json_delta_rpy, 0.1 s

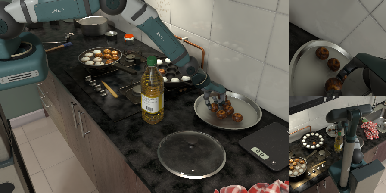R 737 -225 42, 4 -2 -100, 94 -33 5, 9, tips 15 30 124, 15 65 125, 6 43 72. Base. Camera 95 -955 708, 35 76 -55, 90 -43 -3

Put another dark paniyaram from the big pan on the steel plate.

{"arm": {"grip": 0.20, "thumb": {"thumb_x": 0.0, "thumb_y": -2.4, "thumb_z": 0.1}, "index": {"index_x": 0.0, "index_y": 2.3, "index_z": 0.0}}}
